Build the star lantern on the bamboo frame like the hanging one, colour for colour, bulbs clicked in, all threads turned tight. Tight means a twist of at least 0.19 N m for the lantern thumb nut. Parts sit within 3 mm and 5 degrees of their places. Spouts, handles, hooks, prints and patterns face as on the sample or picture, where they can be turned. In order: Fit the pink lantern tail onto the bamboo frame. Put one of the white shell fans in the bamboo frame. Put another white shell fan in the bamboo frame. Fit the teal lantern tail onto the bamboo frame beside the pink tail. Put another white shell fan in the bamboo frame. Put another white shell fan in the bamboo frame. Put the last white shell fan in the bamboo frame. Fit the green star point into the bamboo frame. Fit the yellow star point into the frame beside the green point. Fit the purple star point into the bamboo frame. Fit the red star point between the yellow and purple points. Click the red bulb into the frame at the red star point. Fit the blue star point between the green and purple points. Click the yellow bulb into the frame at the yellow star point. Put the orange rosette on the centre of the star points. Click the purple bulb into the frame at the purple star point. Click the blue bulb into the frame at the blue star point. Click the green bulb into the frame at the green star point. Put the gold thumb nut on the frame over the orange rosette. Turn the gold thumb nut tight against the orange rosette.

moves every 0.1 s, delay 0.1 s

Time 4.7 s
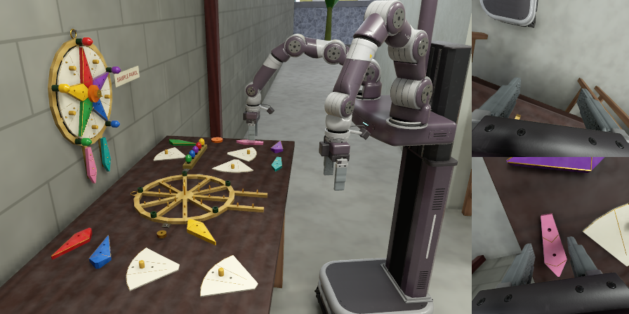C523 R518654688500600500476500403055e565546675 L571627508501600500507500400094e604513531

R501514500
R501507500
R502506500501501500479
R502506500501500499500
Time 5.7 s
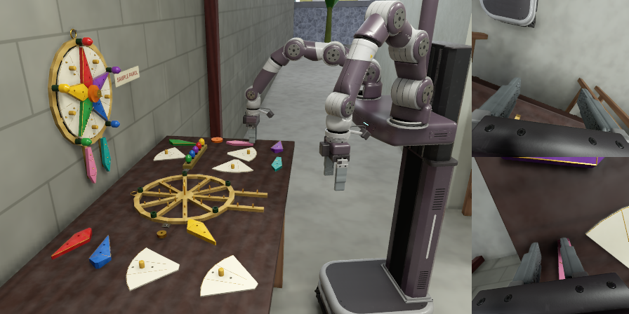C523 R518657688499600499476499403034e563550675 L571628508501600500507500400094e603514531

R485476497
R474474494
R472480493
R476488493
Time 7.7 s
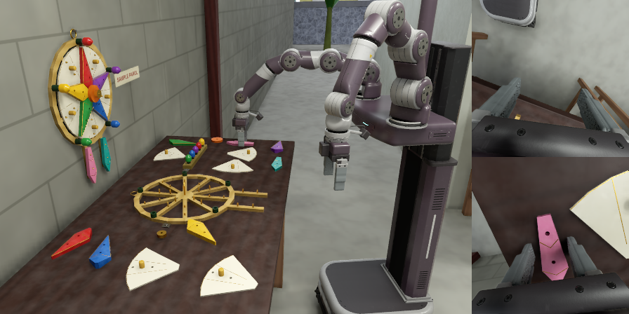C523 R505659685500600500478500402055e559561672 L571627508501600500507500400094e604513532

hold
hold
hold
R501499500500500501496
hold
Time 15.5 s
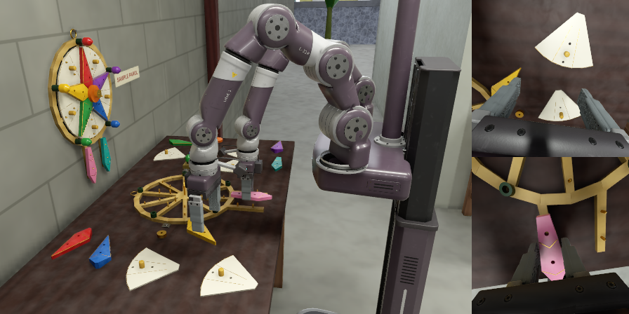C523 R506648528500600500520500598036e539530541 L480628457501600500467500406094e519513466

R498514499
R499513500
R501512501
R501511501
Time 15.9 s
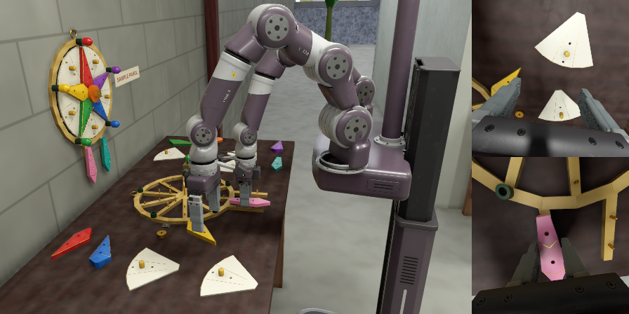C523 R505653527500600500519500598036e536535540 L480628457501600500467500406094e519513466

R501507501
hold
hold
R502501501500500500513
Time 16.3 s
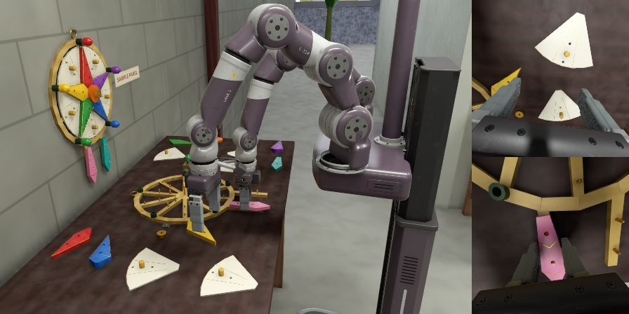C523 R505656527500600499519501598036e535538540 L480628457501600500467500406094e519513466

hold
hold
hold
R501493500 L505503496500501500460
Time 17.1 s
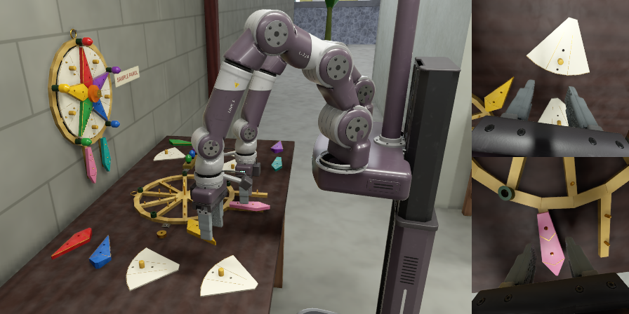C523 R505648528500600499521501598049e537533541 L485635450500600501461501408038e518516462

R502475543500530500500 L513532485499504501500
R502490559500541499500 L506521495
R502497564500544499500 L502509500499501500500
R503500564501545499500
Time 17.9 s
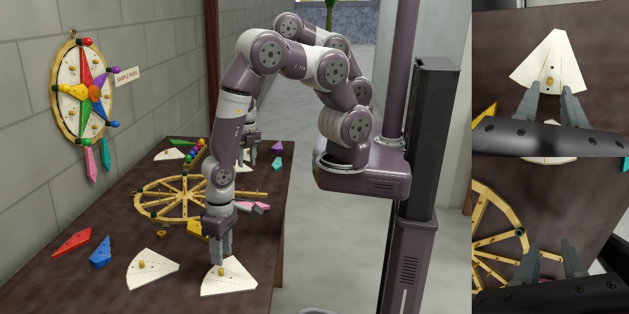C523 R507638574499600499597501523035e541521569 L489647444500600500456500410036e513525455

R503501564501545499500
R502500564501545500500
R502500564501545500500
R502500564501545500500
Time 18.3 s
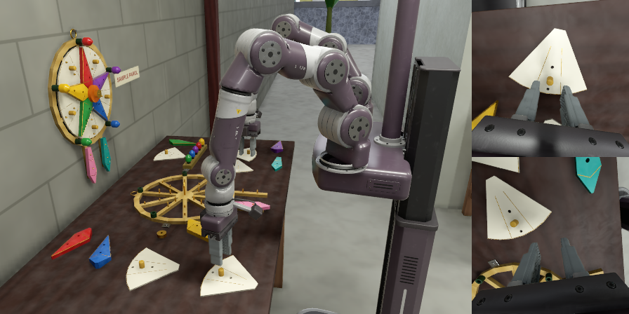C523 R509639601500600499590500457035e543523586 L489647445500600500456500410036e513525455

R503500564501545499500
R503500564501545499500
R502501563501544500500
R502502563501544500500
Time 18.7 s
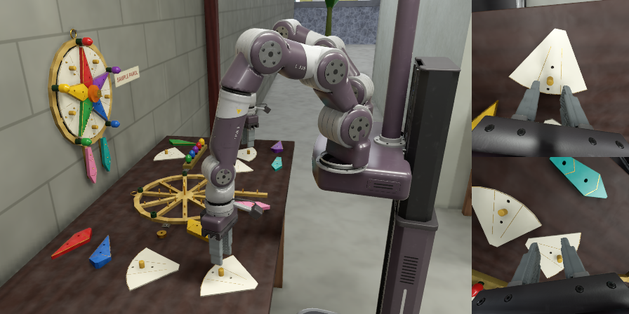C523 R510639628500600499545499411035e546527601 L489647445500600500456500410036e513525455

R502504562501543500500
R502509549501535500500
R502516528501521500500
R502516512501509500500
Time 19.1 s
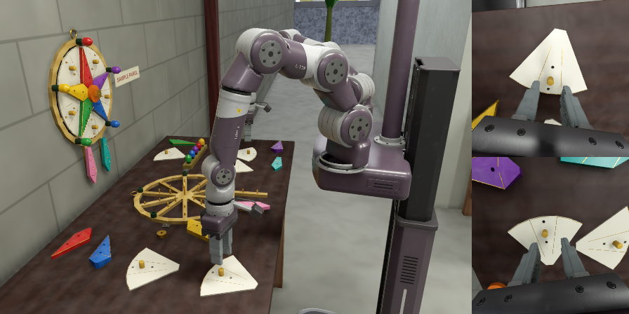C523 R511642651500600499491499400035e548537614 L489647445500600500456500410036e514525455

hold
R501501500
hold
hold
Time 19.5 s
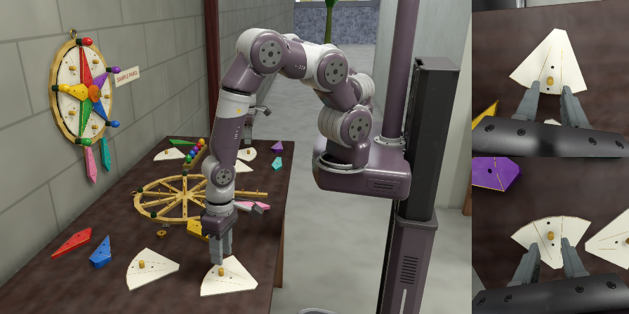C523 R512645653500600499487499401035e547541617 L489647445500600500456500410036e514525455

hold
hold
L502499499
hold
L501499500
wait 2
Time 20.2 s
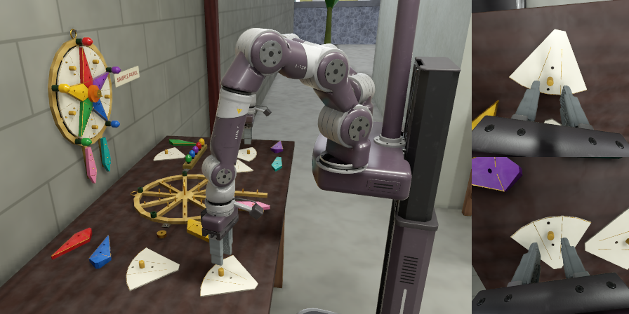C523 R512646653500600500487500401035e547541617 L489647445500600500456500410036e514525455

R501508499 L500507500
R502516499501500500500 L500515500501500500500
R502520499 L499519500
R501520499 L500520500
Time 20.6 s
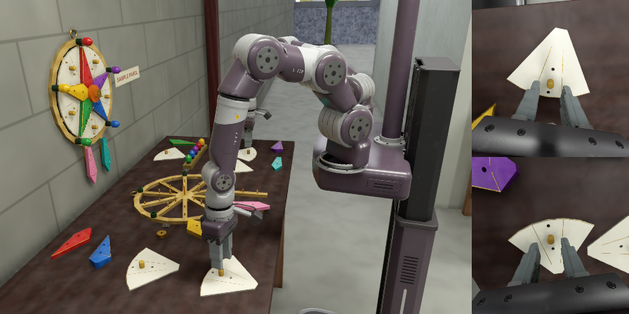C523 R512650652500600500487500401035e546543617 L489652445500600500456501410036e512528454

R501518500 L501519500
R502515500 L501515500
R502508500 L501508500
R501502499
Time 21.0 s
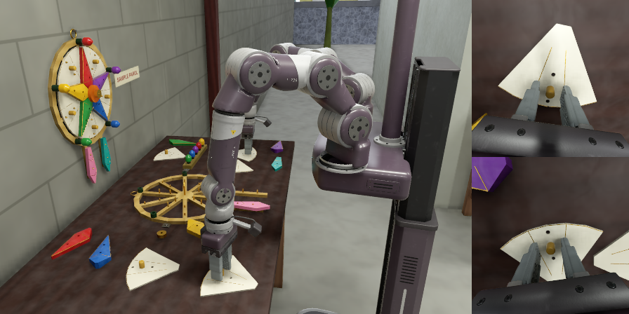C523 R512658652500600500487500401035e545549619 L489659445500600501456501410036e508535452

hold
R501499500500500500474 L501499500500500500474
hold
hold
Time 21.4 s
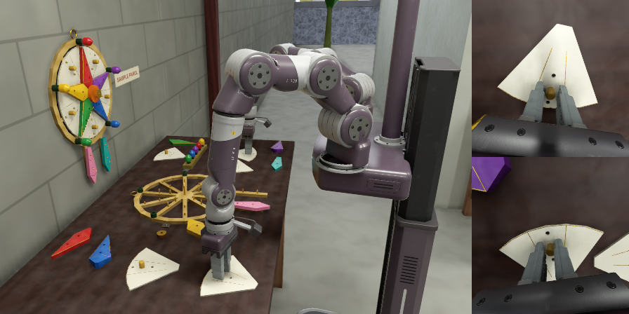C523 R512658652500600500487500401013e545550619 L489659445500600500456501410013e508535452

hold
hold
R501499499500500500496 L501499500500500500496
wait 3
R501490500 L501489499
R500479500 L501478499
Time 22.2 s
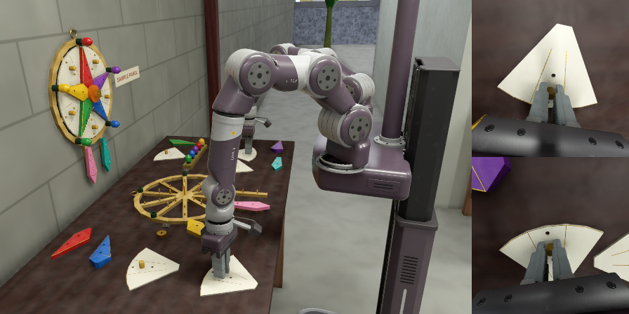C523 R512658652500600500487500401013e545550619 L489659445500600500456501410013e508535452

R500464500 L501464500
R499454496500498500500 L501456500
R491459482500491500500 L502461500500500500500
R481472465499484500500 L501472500
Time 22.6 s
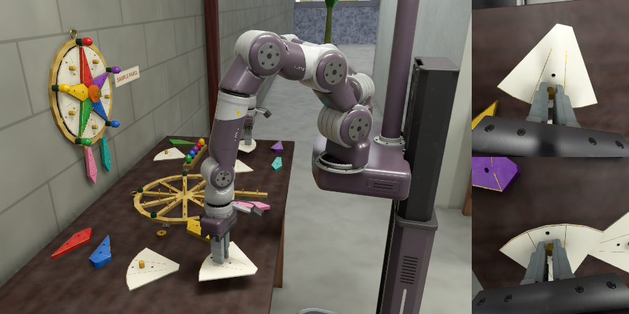C523 R512645652500600501488501401013e547539616 L489646445500600500456500410013e514524455

R474486454499480500500 L500486500
R472495450500478500500 L499495499
R472500448500477500500
R472500448499477500500
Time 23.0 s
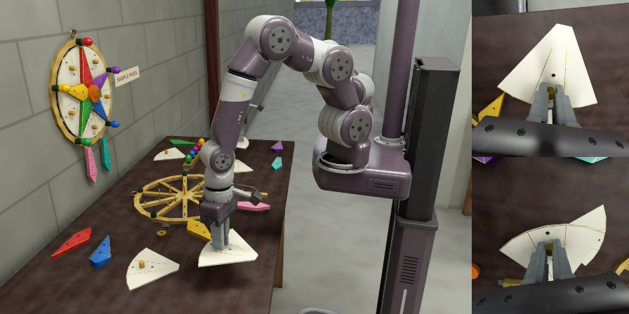C523 R501637634500600501516501401013e542533604 L489638445500600500456500410013e518519457

R472500448499476500500
R472500448499476501500
R471500448499476501500
R471500448499476500500
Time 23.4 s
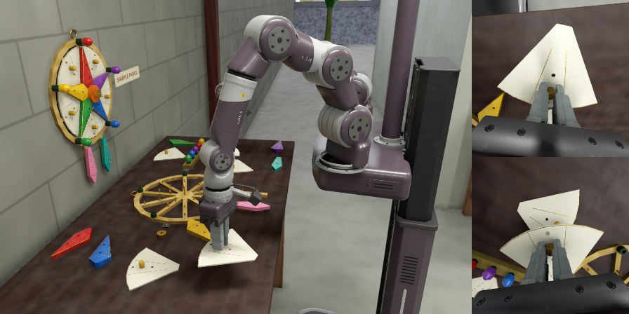C523 R488638612500600501549500413013e535534592 L489638445500600500456500410013e518519457

R472500449500477500500
R472501449500477501500
R473505451499478501500
R476510456499480501500
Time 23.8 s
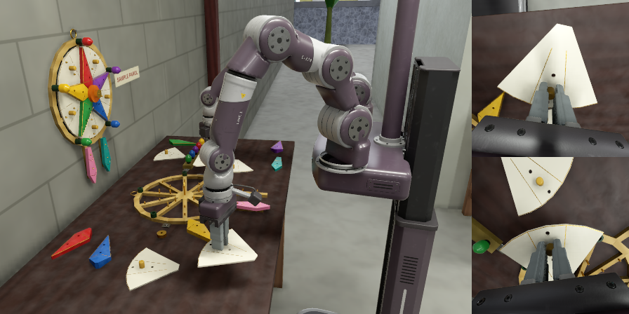C523 R475638591501600501576500434013e528539579 L489639445500600500456500410013e518519457

R485516473499487501500
R494518489
R500512497
R502504500
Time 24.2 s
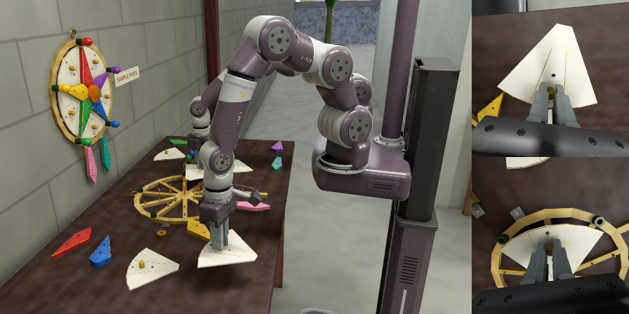C523 R467644578500600500587500451013e523548572 L489639444500600500456500410013e518519457

hold
R501499501500499500500
hold
hold
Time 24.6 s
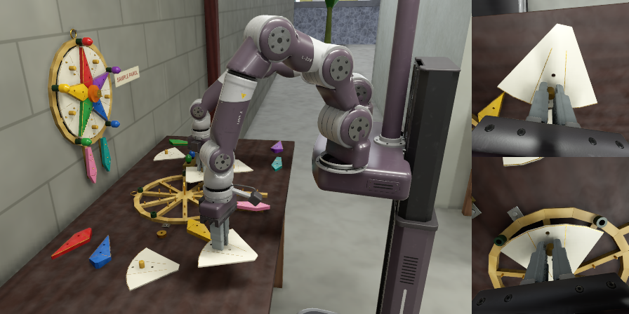C523 R467646578500600500587500451013e523548572 L489639445500600500456500410013e518519457

hold
hold
L502498501
R502498501
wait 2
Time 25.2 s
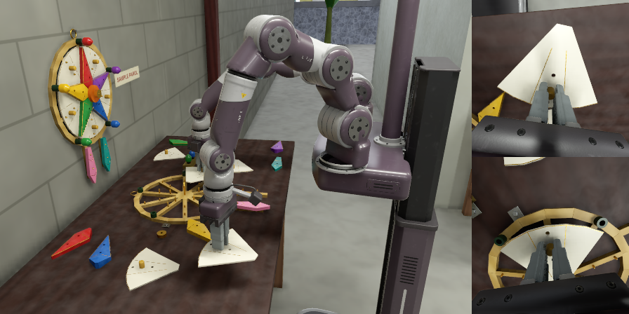C523 R467646578500600500587500451013e523548572 L489638445500600500456500410013e518519457

hold
R500506499
R499513498
R499515499
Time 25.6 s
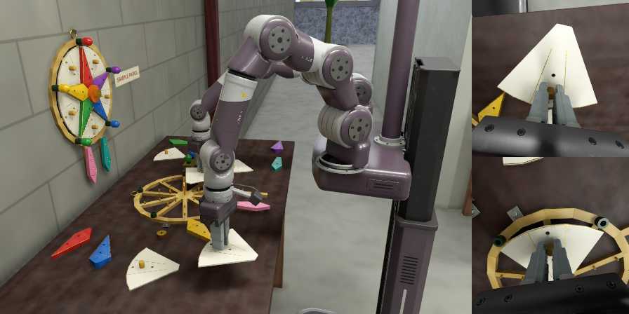C523 R467648578501600500587500451013e523549572 L489638445500600500456500410013e518519457

R500513500
R502513500
R502511500
R502506501
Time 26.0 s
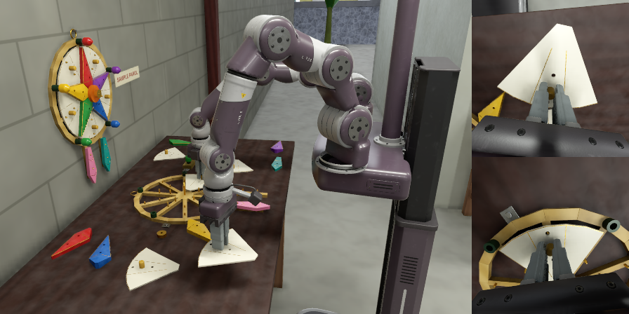C523 R466654577501600500587500451013e522554572 L489638445500600500456500410013e518519457

R501501501
hold
hold
R501500500500500500515
hold
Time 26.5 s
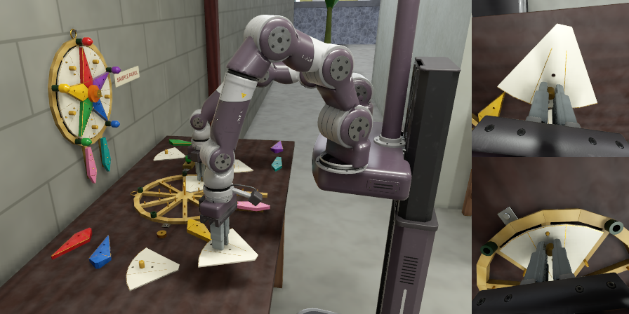C523 R466655577500600500587500451013e521556572 L489638445500600500456500410013e518519457

hold
hold
R502493501 L499499506500495500500
R501483501 L495499516500487500500
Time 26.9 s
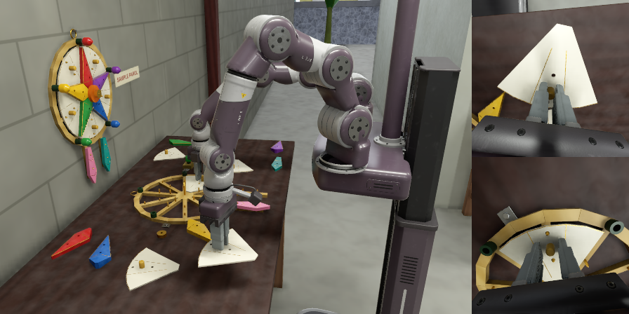C523 R466655577500600500587500451028e521556572 L489638445500600500457500410013e518519457

R504471503500503500500 L488499530500477500500
R510459506500509500500 L482499544500467500500
R521462514500522500527 L478499553501459501500
R536478524500538500500e516460513 L476499556501456501500e494503518
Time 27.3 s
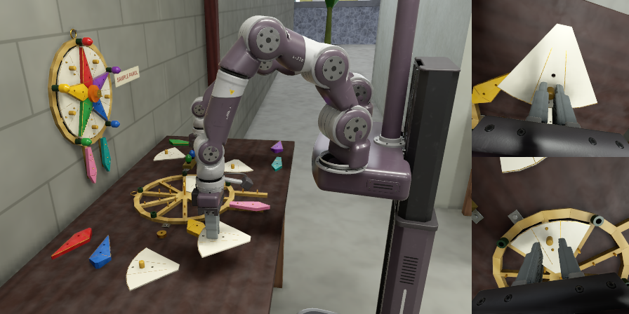C523 R469641579499600501582501443028e524546572 L483639459501600499495499400013e515519465

R546493530500549500500e509478509 L476499557501455501500e487507534
R549498531500552499500e518474519 L476500558501455501500e492503520
R550500531499553500500 L476501558501455500500
R550499531499553500500 L475499557501455500500
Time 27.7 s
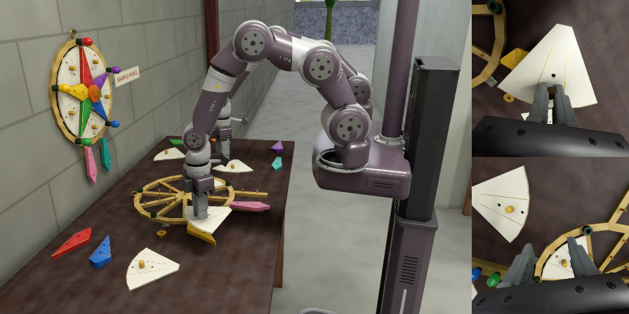C523 R488638591499600501525501403055e532531579 L472639484500600500559500419013e511522479

R550501531500552499500 L476500557501455501500
R549500531500552499500 L476499557501455501500
R550500531500553499500 L476502555501456501500
R549500530500552499500 L477506552501459501500
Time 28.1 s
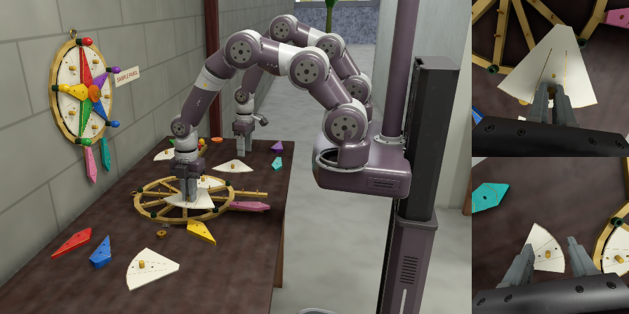C523 R509639603499600500449500414055e542523588 L462639508501600499596499473013e506528494

R549500530500552499500 L483512540501468501500
R549500530500552499500 L491518521501482501500
R548503529500551499500 L497516507
R547507528500550499500 L500508501501498501500
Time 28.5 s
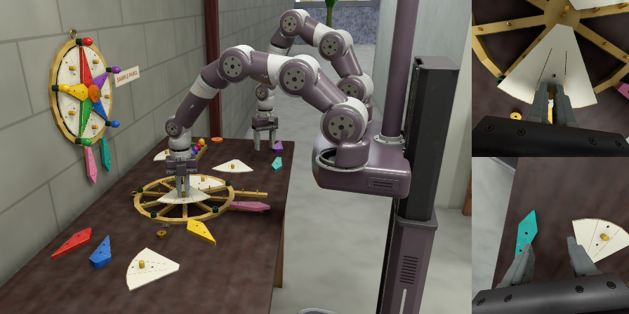C523 R529639616499600500404499474055e552519597 L456646522500600499599500512013e503539503

R537513521500539499500
R520519511501521499500
R507517504 L500499499
R502508501501502500500
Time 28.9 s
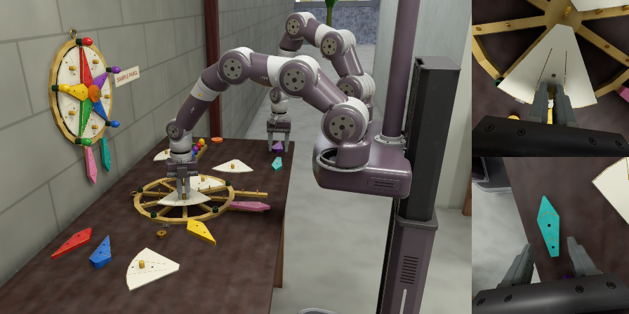C523 R542646623500600500402500520055e558522607 L456647523500600500599500513013e502540504

hold
R502499498500500500500
hold
hold
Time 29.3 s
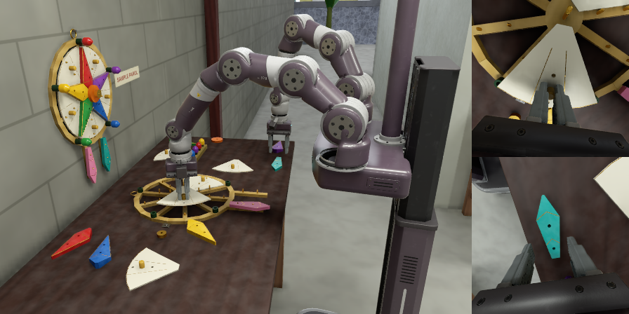C523 R542647623500600500402500521055e557524608 L456647522500600500599500513013e502540504

hold
hold
R500499498 L500499498
L500499498
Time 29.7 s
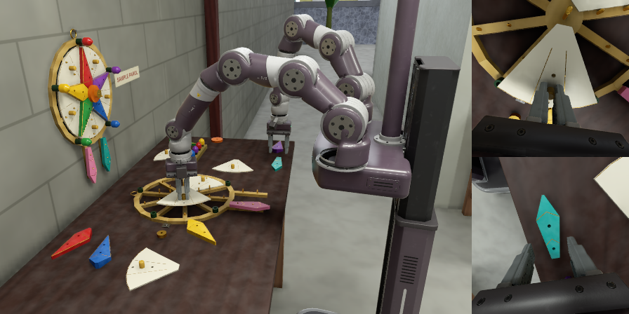C523 R542647623500600500402500520055e557524608 L456647522500600500599500513013e502540504

R500499499
hold
hold
R500508499 L501506498500501500500
R500516499 L502513497
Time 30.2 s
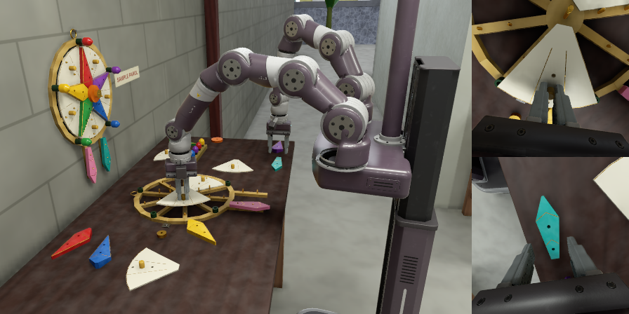C523 R542647623500600500402500520055e557524607 L456647522500600500599500513013e502540504

R500519500 L502515498
R500519500 L501514499501500500500
R501518499 L502513499
R501515498 L502511498
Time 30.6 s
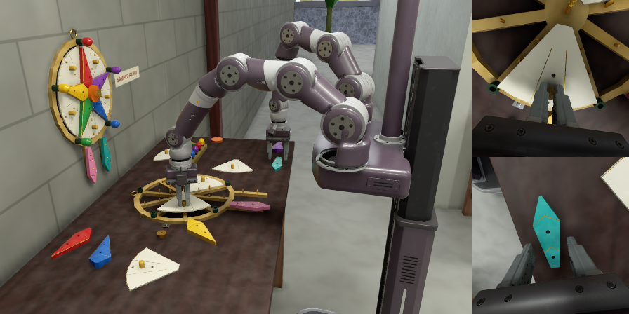C523 R541655623500600500402500521055e554531610 L456653522500600500599500512013e500545504

R501508499 L501506499
L500501499500500500500
hold
R500499499500500500479
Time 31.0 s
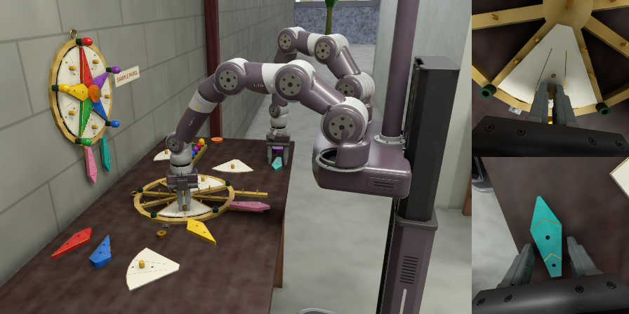C523 R541660623500600500402500520055e552535612 L456656521500600500599500512013e499547504

hold
hold
hold
R501499500500500500496
hold
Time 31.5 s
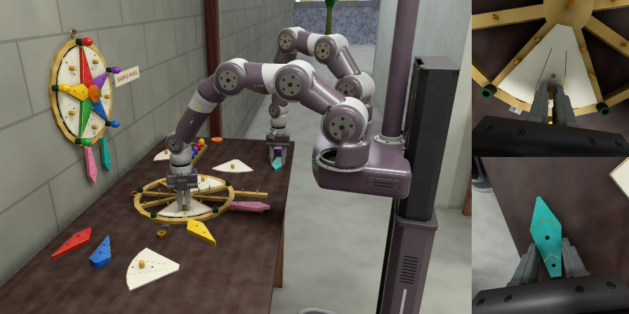C523 R541660623500600500402500520037e552535612 L456656521500600500599500512013e499547504

hold
R501499499
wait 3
L501500500500500500515
hold
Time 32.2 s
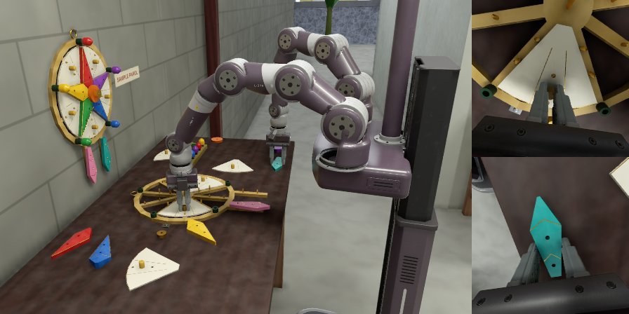C523 R541660623500600500402500520037e552535612 L456656521500600500599500512013e499547504

hold
L501499499
R501493499 L501493499
R501484499 L501484499
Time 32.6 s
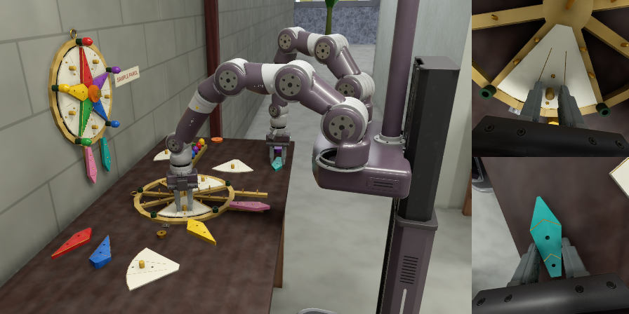C523 R541660623500600500402500520037e552535612 L457656521501600500599499512028e499547504

R500471499500499500500 L500471496500503500500
R500457498 L499459490500507500500
R496456486500492500500 L495462475500516500508
R488467467500480500500 L490479456500530500500
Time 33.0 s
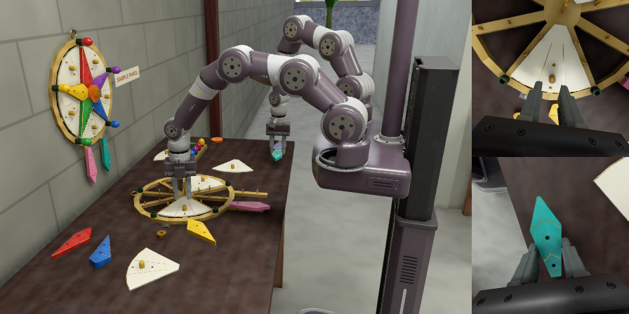C523 R541645623500600500402500518037e556524607 L455643519500600500600500504031e502539502

R481482452500470500500 L486494443500540500500
R477493445500465500500 L484500439499543500500
R477499443499464500500 L485501439499543500500
R479501442499464500500 L485500440499543500500
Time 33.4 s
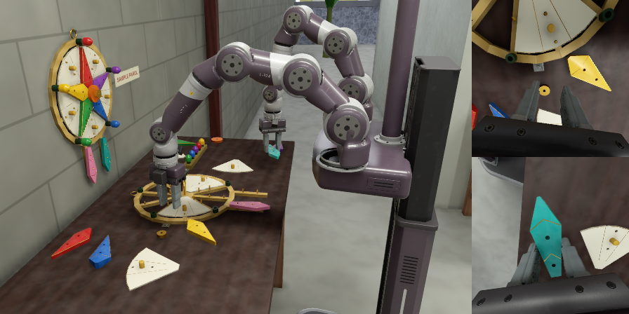C523 R532639603500600501403501474037e554516592 L449640495500600501586500448036e500535489

R479501443499464500500 L486500440499543501500
R478501443498464500500 L486500439499543501500
R478501442498463500500 L486502440499543500500
R478500442499463500500 L486505443499541500500
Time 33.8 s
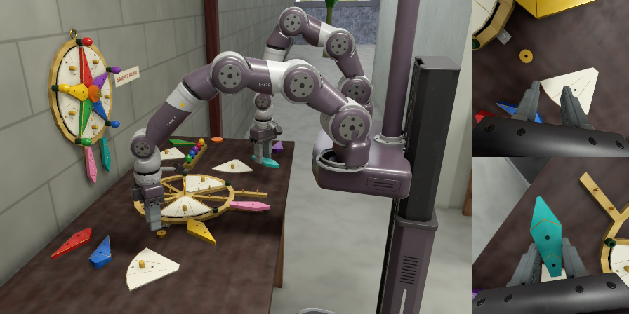C523 R522639578501600501430501428037e547517576 L442640470500600501537501407036e497539474

R479503445499465500500 L489510456499532501500
R480509448498467500500 L495516475499518501500
R486516461498475500500 L499515491498508501500
R493521481499487501500 L500507499
